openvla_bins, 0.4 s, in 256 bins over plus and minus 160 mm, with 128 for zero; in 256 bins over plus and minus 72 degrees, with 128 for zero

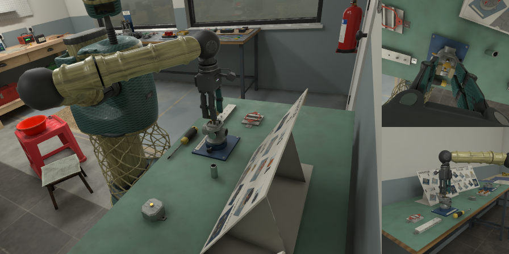R 77 -57 900, 13 85 51, -49 51 -71, 40. Camera 574, -13 -85 -51

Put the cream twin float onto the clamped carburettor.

128 132 129 128 128 128 88
